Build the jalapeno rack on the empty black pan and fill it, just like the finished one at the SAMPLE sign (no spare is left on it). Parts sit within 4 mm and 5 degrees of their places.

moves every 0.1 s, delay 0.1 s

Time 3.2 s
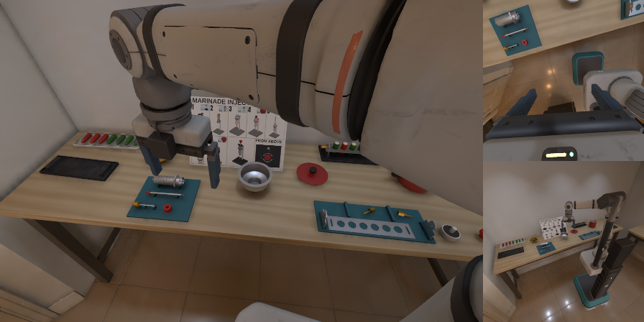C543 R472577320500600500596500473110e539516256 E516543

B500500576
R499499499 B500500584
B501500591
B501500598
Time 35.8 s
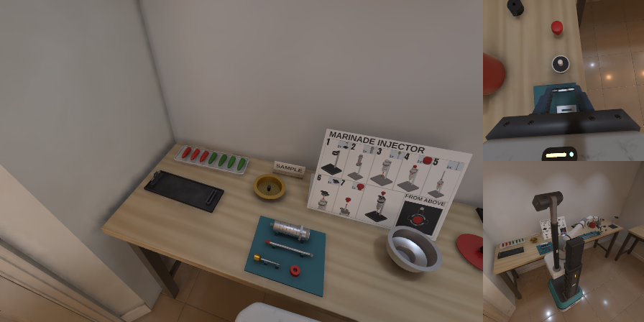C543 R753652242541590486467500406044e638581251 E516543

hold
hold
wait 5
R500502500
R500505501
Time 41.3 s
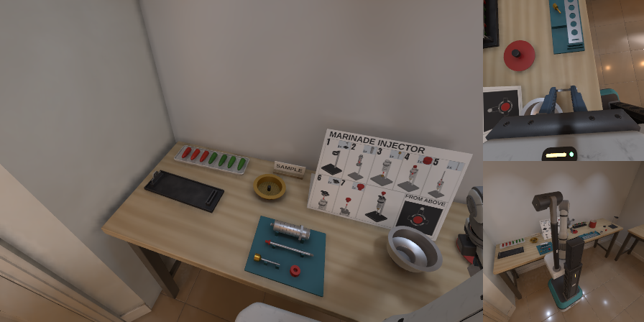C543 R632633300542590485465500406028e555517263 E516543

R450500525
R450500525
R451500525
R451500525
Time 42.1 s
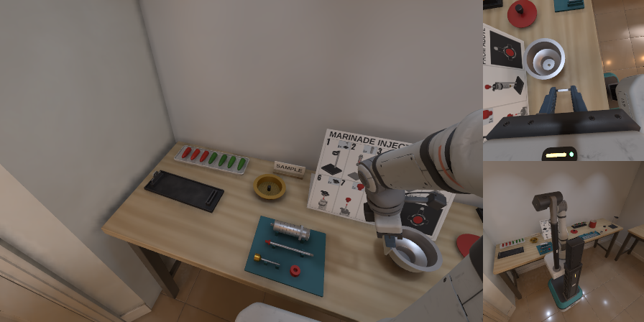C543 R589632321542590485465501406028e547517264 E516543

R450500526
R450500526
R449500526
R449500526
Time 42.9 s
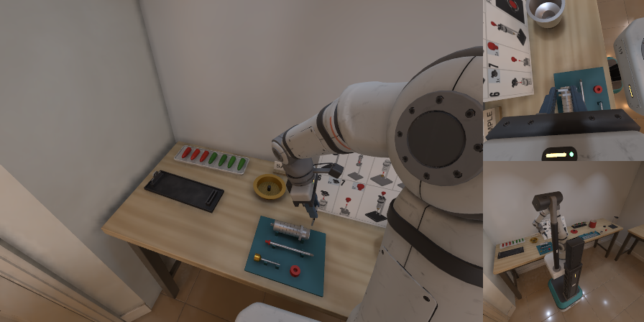C543 R546632342542590485465501407028e537521282 E516543

R450500526
R449500526
R449500526
R449500525500501501500
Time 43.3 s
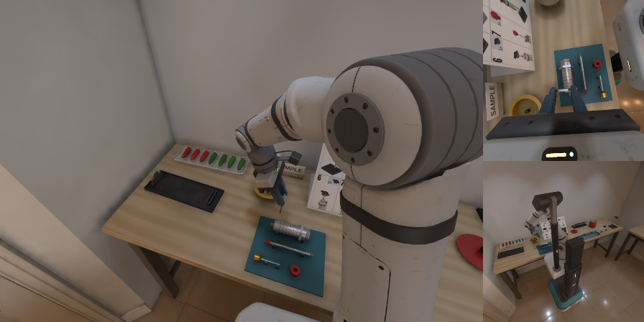C543 R524632352541590485464501407028e527526292 E516543

R450501525
R451504525
R452507524
R453512523
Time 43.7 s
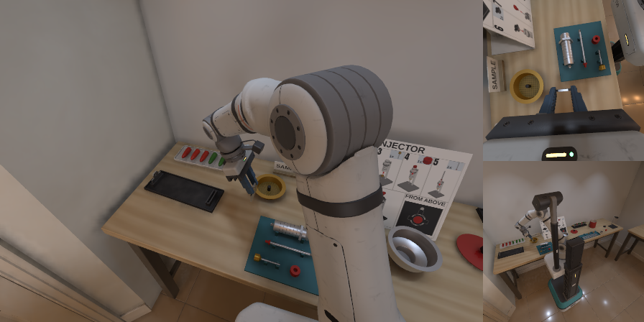C543 R503634363541590484464500407028e516535303 E516543

R454516522
R455521522
R456524521
R459526520
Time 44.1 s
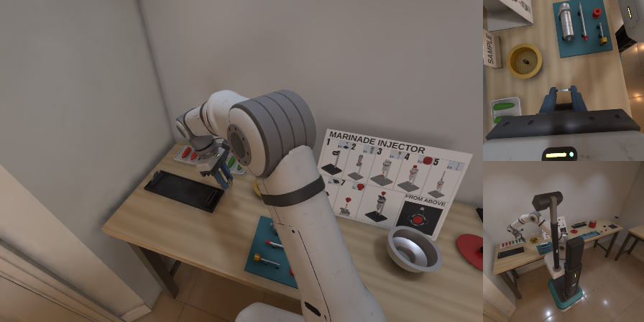C543 R483641372541590484463500407028e503548313 E516543

R463527518
R476526512
R491522506
R499512501
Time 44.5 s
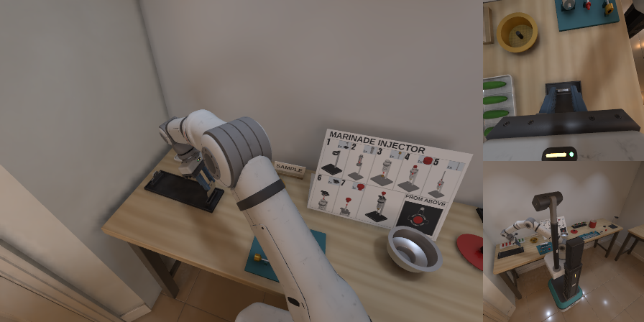C543 R470653378541590484464500407028e496561319 E516543

hold
hold
hold
hold
hold
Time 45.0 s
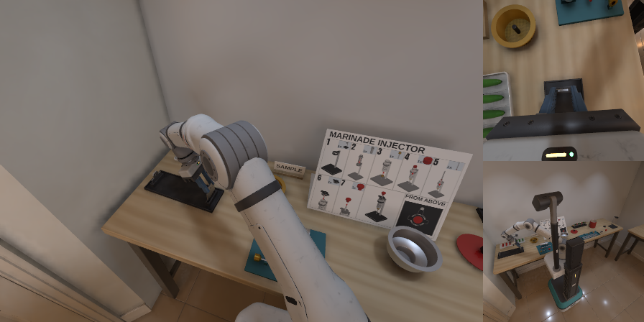C543 R470654378541590485464500407028e495561320 E516543

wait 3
R500501500
R501503501
R501505502
R501505501
R500505501
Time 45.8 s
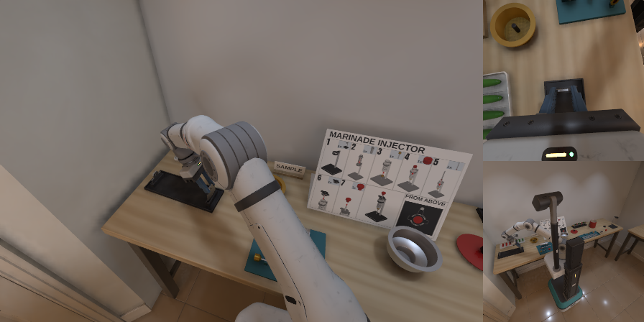C543 R470656379541590484464500407028e495562320 E516543

R500505500
R500505500
R500505500
R500505500
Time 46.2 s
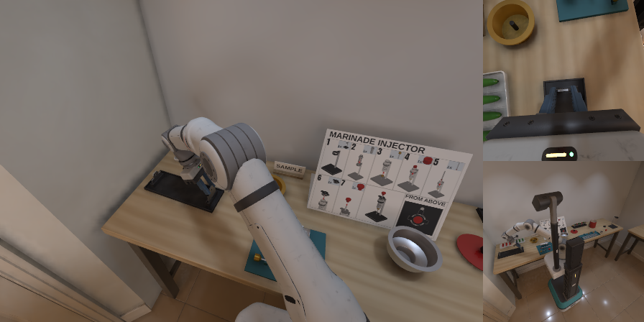C543 R470659379541590485464500407028e495563321 E516543

R501505500
R501505500499500500500
R501505499
R501505499
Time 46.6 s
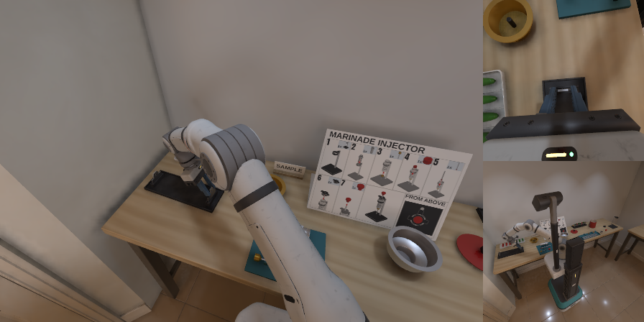C543 R470661379540590484463500407028e494564322 E516543

R501504499
R501504500
hold
R500501500
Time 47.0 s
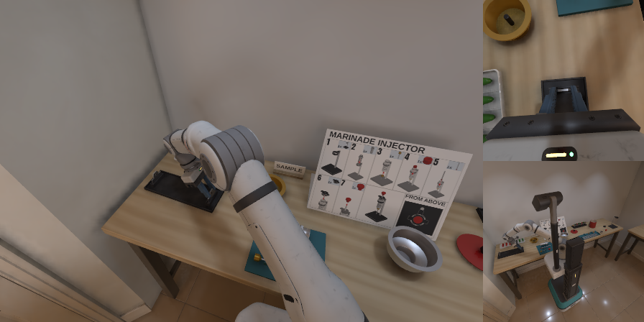C543 R470663379540590484463499407028e494565322 E516543

hold
hold
R500501500500500500510
hold
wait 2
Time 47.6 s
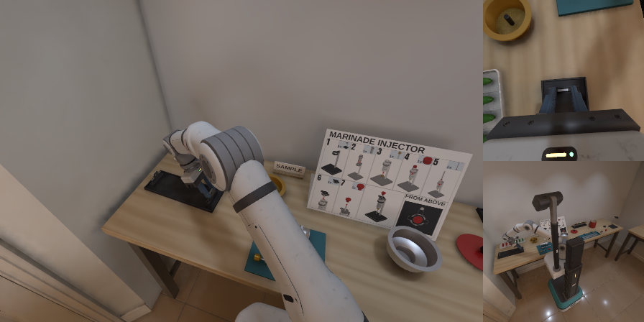C543 R470663379541590484464500407033e494566322 E516543

hold
hold
R500499500
hold
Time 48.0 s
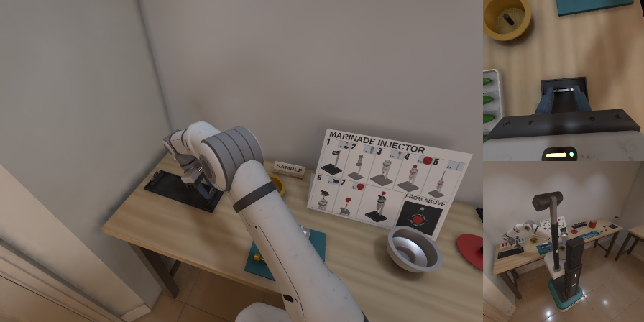C543 R470663379540590484463500407038e494566322 E516543

hold
hold
hold
R501490499
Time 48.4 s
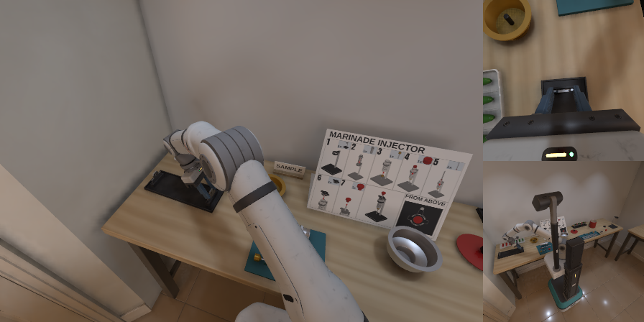C543 R470663379540590484463500407038e494566322 E516543

R503481498
R514474493499497502500
R526472486497493504534
R535471481496491506500
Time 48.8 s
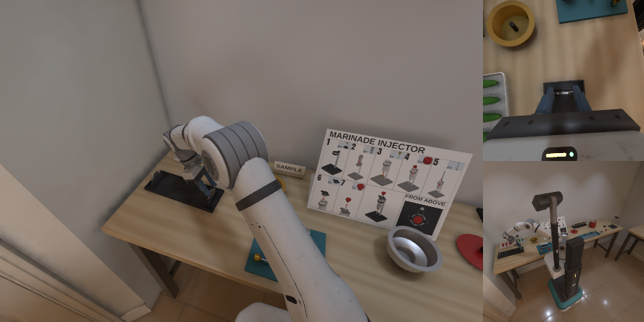C543 R476653376538591484468497405038e500555318 E516543

R540473478495490506500
R543476477495491506500
R544480477496492506500
R544484476496494506500
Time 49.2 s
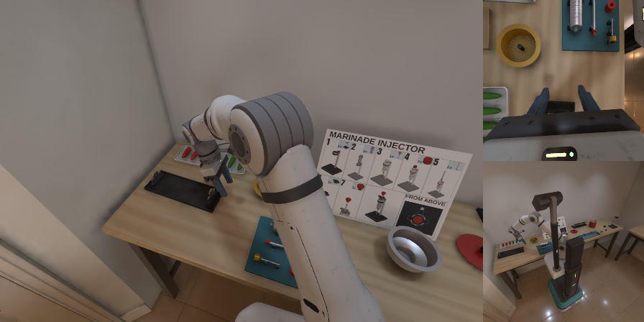C543 R491644368533593483481489402066e514539307 E516543

R545489475497495505500
R547494475498497505500
R548497475498499504500
R548498475498500504500
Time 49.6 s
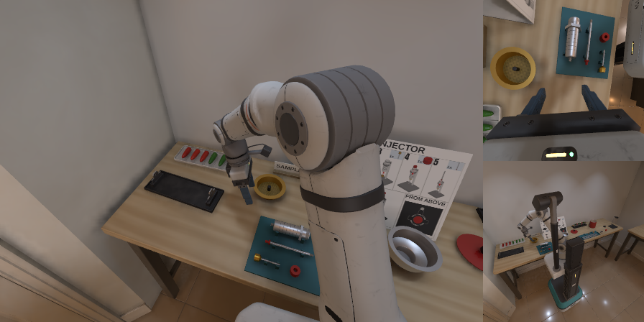C543 R511640357526595482488484402072e527528297 E516543

R547499475499500504500
R548499474499500504500
R548499474499500504500
R548500475499501504500
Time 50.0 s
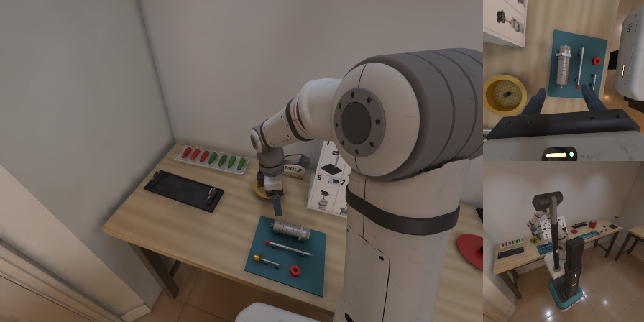C543 R532639346519596480489482402072e538523287 E516543

R548500475499501504500
R548499474499502504500
R548499474500503504500
R548500475501505503500
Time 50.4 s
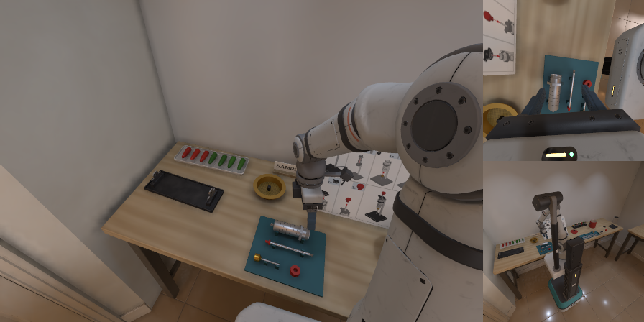C543 R553639335512597479488480403072e546519277 E516543

R549500475501506502500
R549500475501508502500
R549500476501509502500
R549500476501509501500
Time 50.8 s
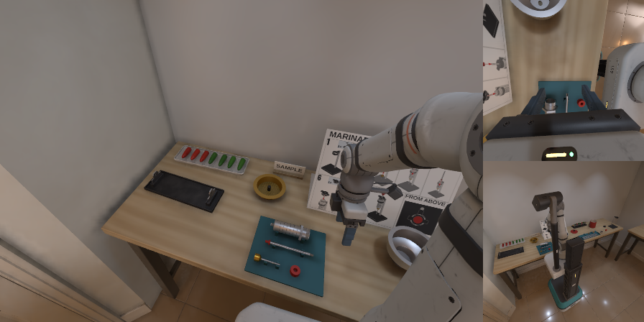C543 R574639324505598480479481404072e551518271 E516543

R549501476502509501500
R549501475502510501500
R549500475502510501500
R550500476502509501500
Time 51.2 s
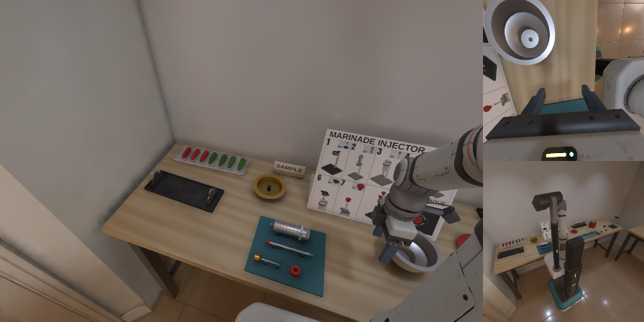C543 R595640313499598483466483407072e557518268 E516543

R550501476502509501500
R550501476501508501500
R551500476501507501500
R551500476502505500500
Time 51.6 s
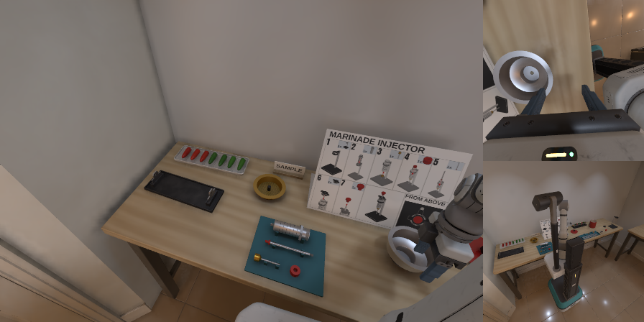C543 R616640303494599486455485412072e567520268 E516543

R551500476502504500500
R550500476501503499500
R551500476501502499500
R551500475502502499500
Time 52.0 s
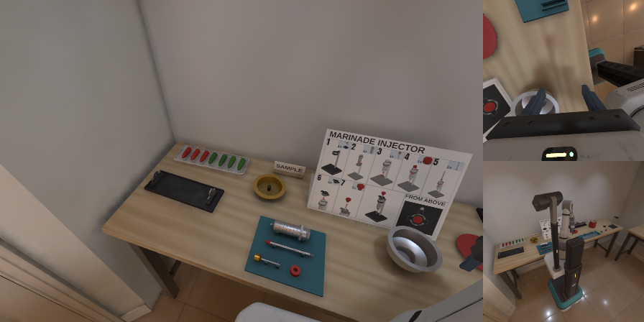C543 R637640292493599489451488414072e578523267 E516543

R551501475502501499500
R551501476502501499500
R551500476501501499500
R551501476501501498500
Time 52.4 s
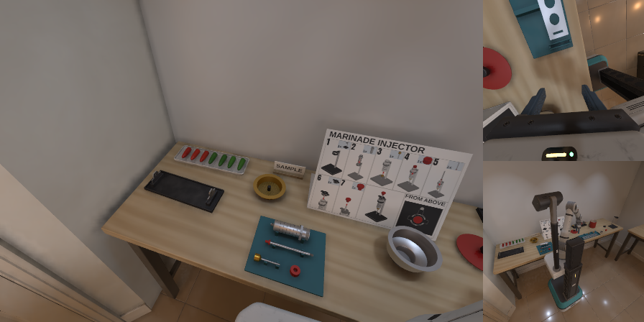C543 R659641281494600493449491415072e592529264 E516543

R550502476502500498500
R549504476502499499500
R549507475502497499500
R549511476502494498500
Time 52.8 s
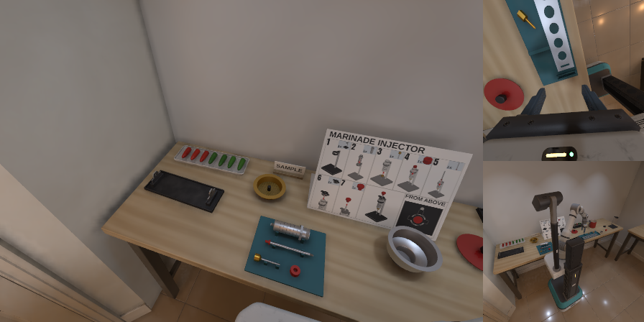C543 R681642271495600496449494414072e606538260 E516543

R548514476502492497500
R547517477502490497500
R545519478502490497500
R534521484501492498500
